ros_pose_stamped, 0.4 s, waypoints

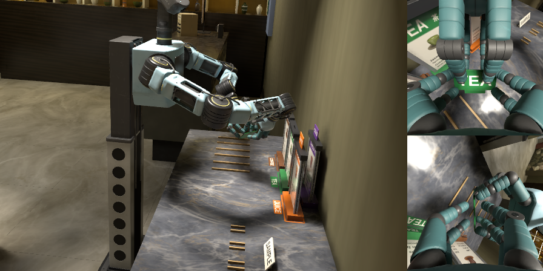R 434 -38 220, -52 49 -70, -51 48 71, 20, tips 18 -18 131, 19 18 131, -19 18 131, -19 -18 131. L 420 -26 206, 52 -48 -71, -68 -73 0, 57, tips 19 36 119, 19 -37 119, -19 -37 120, -19 36 119. Base. Camera 430 -1696 782, -11 94 -34, 99 13 5
right_pose: {position: {x: 0.4336, y: -0.0378, z: 0.2203}, orientation: {x: 0.366, y: -0.847, z: -0.354, w: 0.155}}
right_gripper: {position: 0.0198}
right_thumb: {thumb_x: 0.0181, thumb_y: -0.0182, thumb_z: 0.1311}
right_index: {index_x: 0.0186, index_y: 0.0178, index_z: 0.1308}
right_middle: {middle_x: -0.0186, middle_y: 0.0181, middle_z: 0.1312}
right_ring: {ring_x: -0.0186, ring_y: -0.0179, ring_z: 0.1310}
left_pose: {position: {x: 0.4202, y: -0.0262, z: 0.2055}, orientation: {x: 0.860, y: -0.339, z: 0.355, w: 0.139}}
left_gripper: {position: 0.0568}
left_thumb: {thumb_x: 0.0192, thumb_y: 0.0363, thumb_z: 0.1190}
left_index: {index_x: 0.0186, index_y: -0.0367, index_z: 0.1193}
left_middle: {middle_x: -0.0186, middle_y: -0.0366, middle_z: 0.1196}
left_ring: {ring_x: -0.0186, ring_y: 0.0364, ring_z: 0.1193}
base: {forward: 0.0000, left: 0.0000, turn_left: 0.000}

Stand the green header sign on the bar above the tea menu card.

right_pose: {position: {x: 0.4305, y: -0.0350, z: 0.2158}, orientation: {x: 0.366, y: -0.847, z: -0.355, w: 0.154}}
right_gripper: {position: 0.0145}
right_thumb: {thumb_x: 0.0181, thumb_y: -0.0132, thumb_z: 0.1311}
right_index: {index_x: 0.0186, index_y: 0.0138, index_z: 0.1308}
right_middle: {middle_x: -0.0186, middle_y: 0.0132, middle_z: 0.1312}
right_ring: {ring_x: -0.0186, ring_y: -0.0129, ring_z: 0.1310}
left_pose: {position: {x: 0.4196, y: -0.0265, z: 0.2054}, orientation: {x: 0.861, y: -0.337, z: 0.354, w: 0.140}}
left_gripper: {position: 0.0419}
left_thumb: {thumb_x: 0.0190, thumb_y: 0.0290, thumb_z: 0.1175}
left_index: {index_x: 0.0186, index_y: -0.0237, index_z: 0.1162}
left_middle: {middle_x: -0.0186, middle_y: -0.0242, middle_z: 0.1170}
left_ring: {ring_x: -0.0186, ring_y: 0.0251, ring_z: 0.1166}
